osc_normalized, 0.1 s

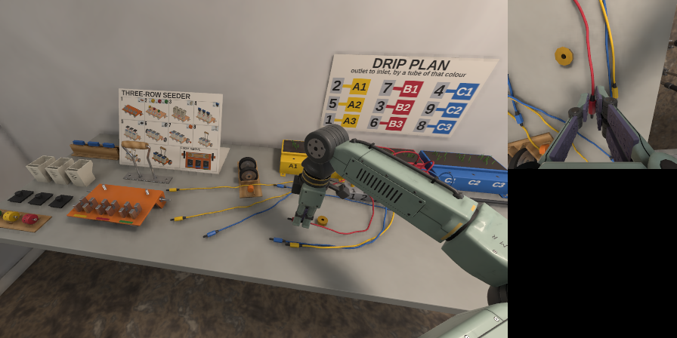R 654 -56 64, 1 7 -100, -100 8 0, 11. Base. Head 9 38. Camera 241 14 549, 78 12 -62, 16 -99 0

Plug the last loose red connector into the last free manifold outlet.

[-0.027, -0.047, 0.076, -0.110, 0.003, 0.039, 1.00, 0.000, 0.000, 0.000, 0.000, 0.000]
